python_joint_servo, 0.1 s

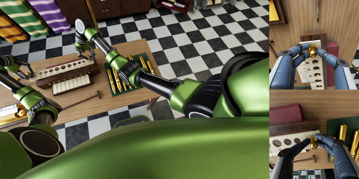R joints -29 49 60 35 -88 123, 648 163 147, 0 0 -100, 2 -100 0, 13, tips 0 -18 144, 12 10 145, -12 15 146. L joints 37 38 80 27 -88 142, 621 558 144, -1 0 -100, 99 -15 -1, 12, tips 0 14 143, 12 -18 146, -12 -11 145. Torso joints 551. Base. Head -16 68. Camera 91 -13 751, 35 -10 -93, -28 -96 0
right.servo_j([-0.505, 0.858, 1.046, 0.603, -1.533, 2.151])
right.gripper.move(0.013)
right.move_thumb(0.000, -0.018, 0.144)
right.move_index(0.012, 0.010, 0.145)
right.move_middle(-0.012, 0.015, 0.146)
left.servo_j([0.638, 0.669, 1.394, 0.473, -1.536, 2.470])
left.gripper.move(0.012)
left.move_thumb(0.000, 0.014, 0.143)
left.move_index(0.012, -0.018, 0.146)
left.move_middle(-0.012, -0.011, 0.145)
torso.move(0.551)
base.move(0.000, 0.000, 0.000)
head.move(-0.279, 1.190)

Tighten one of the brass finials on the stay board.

right.servo_j([-0.519, 0.818, 1.123, 0.530, -1.474, 2.314])
right.gripper.move(0.000)
right.move_thumb(0.000, 0.007, 0.132)
right.move_index(0.012, -0.007, 0.136)
right.move_middle(-0.012, -0.006, 0.136)
left.servo_j([0.648, 0.679, 1.375, 0.510, -1.550, 2.418])
left.gripper.move(0.000)
left.move_thumb(0.000, -0.009, 0.131)
left.move_index(0.012, 0.008, 0.135)
left.move_middle(-0.012, 0.004, 0.138)
